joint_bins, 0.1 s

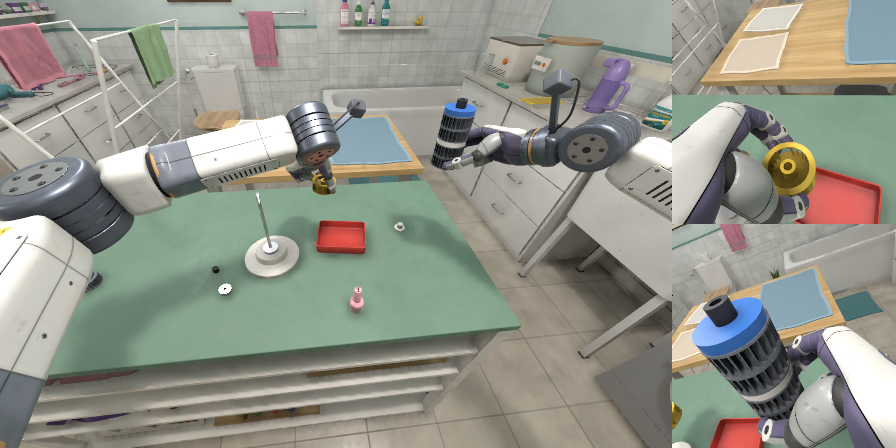R joints 77 76 -65 107 88 -40 71, 602 -286 1127, 27 77 -57, 94 -33 0, 49, tips 16 13 124, 24 77 126, 6 77 125, -10 43 56, -22 42 51. L joints 93 15 -86 87 52 -86 111, 652 -23 1048, 20 -31 -93, -85 -53 0, 49, tips 15 -14 124, 24 -78 125, 7 -78 125, -10 -43 56, -22 -42 51. Torso joints 670. Base. Camera 133 -8 1387, 73 -7 -68, -9 -100 0

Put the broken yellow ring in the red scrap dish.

129 128 128 128 129 127 128 90 128 128 128 128 128 128 128 128 128 128 128 128 128 128 128 124 123 122 123 124 133 132 91 128 128 128 128 128 128 128 128 128 128 128 128 128 128 128 126 128 128 128
